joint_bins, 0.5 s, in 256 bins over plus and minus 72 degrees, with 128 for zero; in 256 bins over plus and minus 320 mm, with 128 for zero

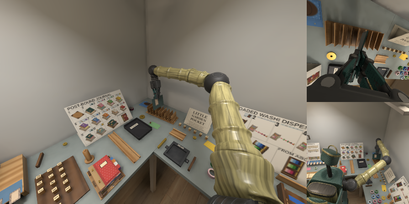R joints 115 47 62 70 -70 -101 -91, 833 -477 214, -24 -5 -97, -92 -32 24, 2. Torso joints 561. Base. Head -29 30. Camera 130 -45 635, 76 -42 -50, -49 -87 0

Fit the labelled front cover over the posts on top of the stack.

129 131 131 152 154 132 185 0 128 128 128 128 128 128
